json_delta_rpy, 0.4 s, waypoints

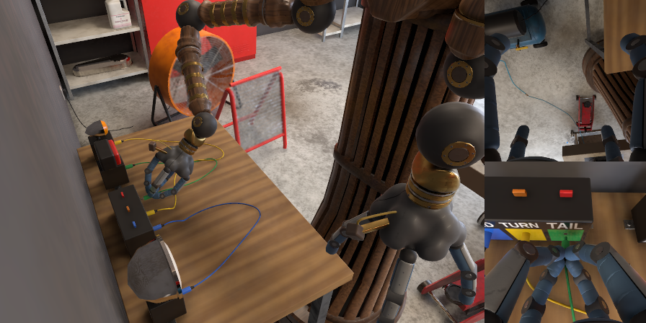R 632 -352 61, 72 -8 -69, -56 -65 -51, 7, tips 0 -13 177, 12 0 176, 1 13 177, -13 -2 177. L 468 384 355, -1 0 -100, 46 -89 0, 195, tips 0 110 179, 110 0 179, 0 -110 179, -110 0 179. Camera 890 531 898, -44 -63 -63, -81 58 -1

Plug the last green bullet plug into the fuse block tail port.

{"right": {"position": {"x": 9.4, "y": -1.4, "z": 0.5}, "rotation": {"roll": 0.0, "pitch": -0.1, "yaw": 0.1}, "grip": 0.00, "thumb": {"thumb_x": 0.0, "thumb_y": 1.8, "thumb_z": -1.0}, "index": {"index_x": -2.3, "index_y": 0.1, "index_z": -1.5}, "middle": {"middle_x": -1.5, "middle_y": -3.8, "middle_z": -2.2}, "ring": {"ring_x": 5.1, "ring_y": 1.7, "ring_z": -2.8}}, "left": {"position": {"x": -0.5, "y": 0.4, "z": 0.1}, "rotation": {"roll": -0.1, "pitch": 0.0, "yaw": 0.0}}}
